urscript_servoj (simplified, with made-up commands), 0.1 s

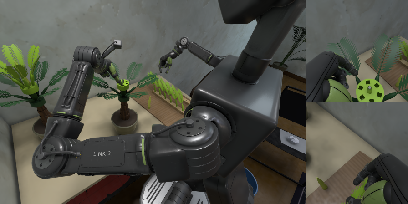R joints 29 61 -15 85 94 -79 2, 468 -370 246, -27 47 -84, 95 26 -16, 12, tips 15 28 124, 16 67 126, 6 43 74, -10 40 66, -22 39 60. L joints 66 35 -49 105 78 -73 41, 480 27 365, -23 -44 -87, -88 48 -1, 42, tips 15 -8 124, 16 -85 125, 7 -45 68, -10 -42 59, -22 -41 54. Torso joints 448. Base. Camera 28 416 745, 40 -64 -66, -80 -60 9
right: servoj([0.5115, 1.0692, -0.2560, 1.4827, 1.6472, -1.3859, 0.0287])
right: rq_move(223)
right: set_thumb([0.015, 0.028, 0.124])
right: set_index([0.016, 0.067, 0.126])
right: set_middle([0.006, 0.043, 0.074])
right: set_ring([-0.010, 0.040, 0.066])
right: set_little([-0.022, 0.039, 0.060])
left: servoj([1.1481, 0.6069, -0.8590, 1.8382, 1.3537, -1.2719, 0.7179])
left: rq_move(144)
left: set_thumb([0.015, -0.008, 0.124])
left: set_index([0.016, -0.085, 0.125])
left: set_middle([0.007, -0.045, 0.068])
left: set_ring([-0.010, -0.042, 0.059])
left: set_little([-0.022, -0.041, 0.054])
set_torso([0.448])
set_base([0.000, 0.000, 0.0000])

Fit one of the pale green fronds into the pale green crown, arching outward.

right: servoj([0.2945, 1.1511, -0.1503, 1.4511, 1.7358, -1.3099, 0.0093])
right: rq_move(222)
right: set_thumb([0.015, 0.028, 0.125])
right: set_index([0.015, 0.066, 0.126])
right: set_little([-0.021, 0.039, 0.060])
left: servoj([1.1747, 0.6216, -0.8359, 1.8198, 1.3953, -1.2994, 0.6968])
left: rq_move(148)
left: set_index([0.015, -0.085, 0.125])
left: set_middle([0.007, -0.044, 0.073])
left: set_ring([-0.010, -0.041, 0.063])
left: set_little([-0.021, -0.039, 0.058])
set_base([0.000, 0.000, 0.0003])
